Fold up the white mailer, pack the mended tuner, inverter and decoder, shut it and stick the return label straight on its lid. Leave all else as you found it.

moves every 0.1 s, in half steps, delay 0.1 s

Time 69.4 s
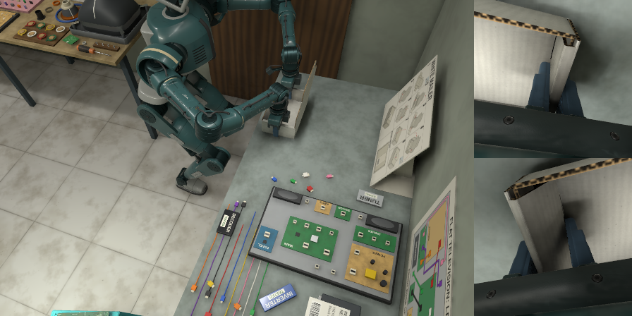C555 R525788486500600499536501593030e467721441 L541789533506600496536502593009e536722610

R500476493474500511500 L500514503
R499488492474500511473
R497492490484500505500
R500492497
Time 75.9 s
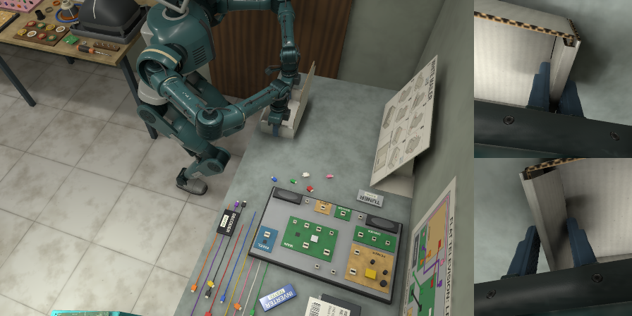C555 R525786483498600494536507593032e467720441 L541789533505600497537501593009e536722609

R496496502503502500497
R497498500
R500500500503500500497
R501502498500500500500
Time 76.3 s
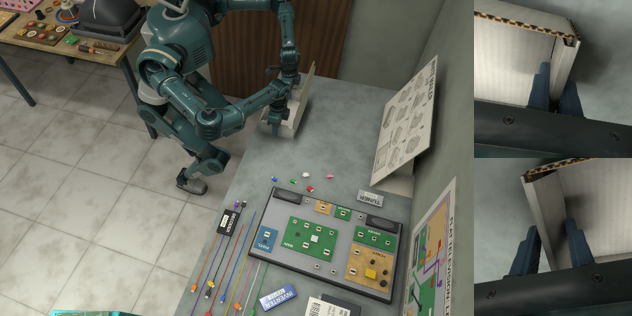C555 R525785484498600496536505593027e467720441 L541789533505600497537501593009e536722609

R501502498500500500497
hold
R500500500500500500497
hold
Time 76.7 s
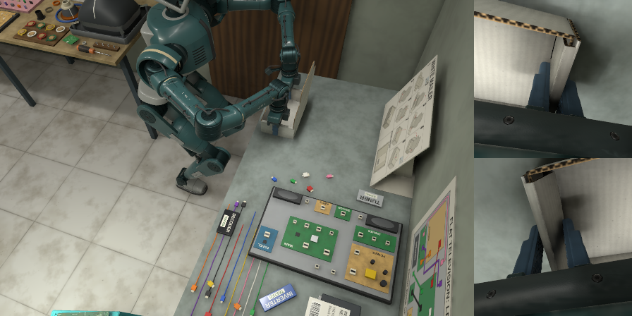C555 R525785484498600496536505593021e467720441 L541789533505600497537501593009e536722609

R501500498499500502497
hold
R500500500500500500497
hold
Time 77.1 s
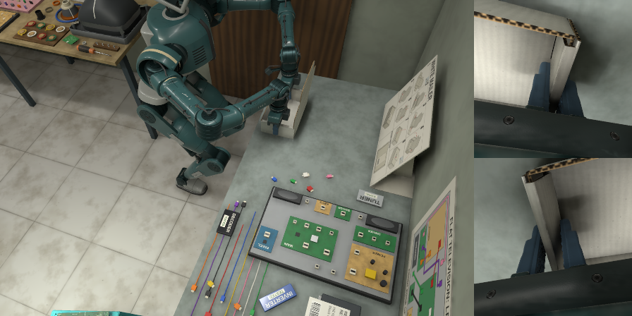C555 R525785483498600495536505593015e467720441 L541789533505600497536501593009e536722610

R500500500500500500497
hold
R501500498500500500497
hold
